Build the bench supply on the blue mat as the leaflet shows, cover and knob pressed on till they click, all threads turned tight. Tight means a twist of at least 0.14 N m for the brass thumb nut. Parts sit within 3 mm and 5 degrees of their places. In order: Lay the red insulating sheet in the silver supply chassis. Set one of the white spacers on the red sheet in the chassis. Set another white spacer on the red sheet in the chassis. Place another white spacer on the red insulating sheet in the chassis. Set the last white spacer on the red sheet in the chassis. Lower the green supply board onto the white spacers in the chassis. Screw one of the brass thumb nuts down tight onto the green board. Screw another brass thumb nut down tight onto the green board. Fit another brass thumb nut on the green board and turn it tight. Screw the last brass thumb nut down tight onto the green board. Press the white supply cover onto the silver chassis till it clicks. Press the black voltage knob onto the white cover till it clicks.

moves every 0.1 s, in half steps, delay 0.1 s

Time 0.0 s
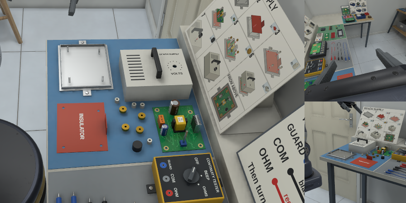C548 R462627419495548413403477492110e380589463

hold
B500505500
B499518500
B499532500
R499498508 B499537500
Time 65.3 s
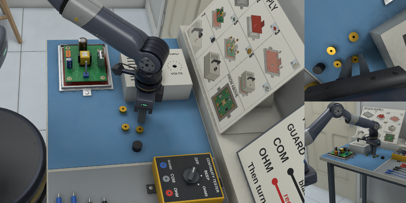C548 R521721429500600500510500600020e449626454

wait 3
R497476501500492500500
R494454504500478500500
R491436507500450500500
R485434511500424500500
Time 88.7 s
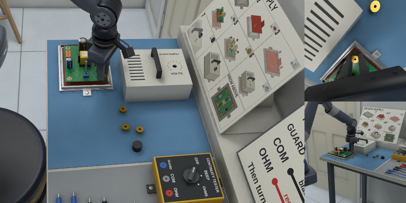C548 R491715460500600500463500407019e427602471

R499500497500618500500
R499498497500618500500
R499498497500620500500
R499498497500620500500
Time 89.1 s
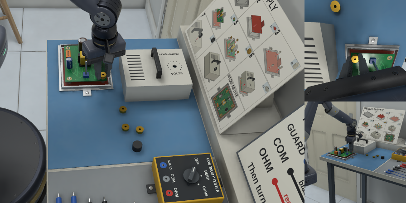C548 R491715460500600500407500463019e427602471

R499498497500620500500
R499498497500618500500
R497498497502618501500
R497498497502620501500
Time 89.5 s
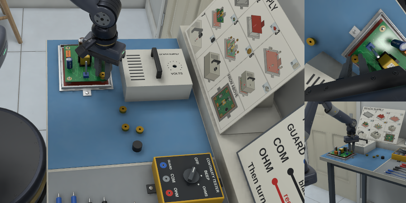C548 R492715460501600500413501549019e426602471

R497498497500620500500
R496498499499618502500
R496498499499620502500
R496498499502618501500
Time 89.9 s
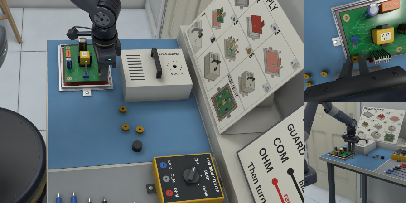C548 R492715460501600500485500599019e426602471

R496498499502622501500
R496498499502618501500
R496498499500620500500
R496498499500618500500
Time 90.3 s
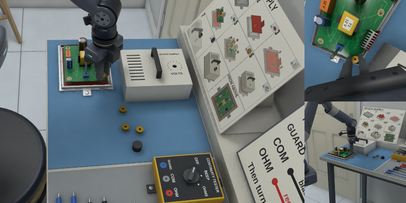C548 R492715460500600500568500573019e426602471

R496498499502620501500
R498498499502620501500
R498498499500618500500
R498498499500618500500
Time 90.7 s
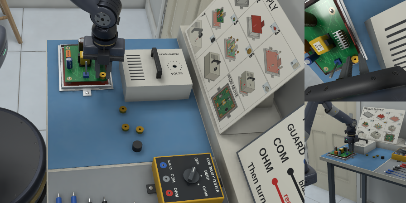C548 R492715460500600500600500492019e427602471

R498498499500620500500
R498498499500620500500
R498498499502622501500
R498498499502612501510
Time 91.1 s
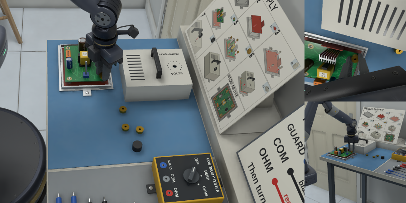C548 R491715460500600500557500418019e427602471

R498498499500568500508
R498498499500524500500
hold
R498498499500492500500
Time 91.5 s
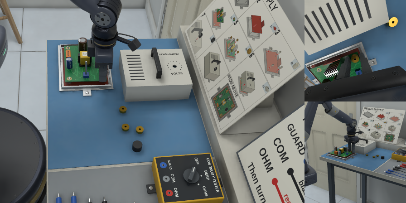C548 R491715460500600500507500400027e427602471

R498500499500450500500
R498500499500404500500
R500498500500384500500
R500498500500380500500
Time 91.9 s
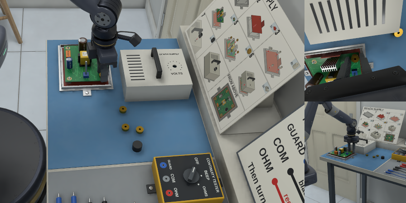C548 R491715460500600500542500409027e427602471

R498500499500382500500
R498500499500380500500
R498498499501380498500
R498498499501380498500
